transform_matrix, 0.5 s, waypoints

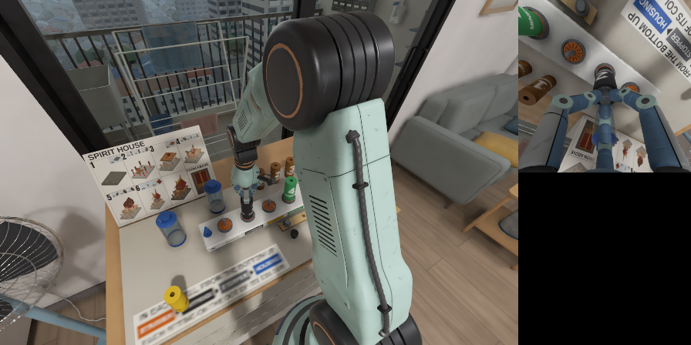R 425 -85 174, 1 0 -100, 7 100 0, 12, tips 0 -13 145, 13 8 145, -12 7 145. Base. Camera 33 161 749, 56 -43 -71, -61 -79 0
matrix: -0.998 0.068 0.010 0.425 0.068 0.998 0.003 -0.085 -0.009 0.003 -1.000 0.174; gripper: 0.012; thumb: 0.000 -0.013 0.145; index: 0.013 0.008 0.145; middle: -0.012 0.007 0.145
base: 0.000 0.000 0.000

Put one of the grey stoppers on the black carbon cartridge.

matrix: -0.998 0.069 0.006 0.425 0.069 0.998 0.005 -0.085 -0.006 0.006 -1.000 0.176; gripper: 0.000; thumb: 0.000 -0.004 0.142; index: 0.000 0.000 0.139; middle: 0.000 -0.001 0.139
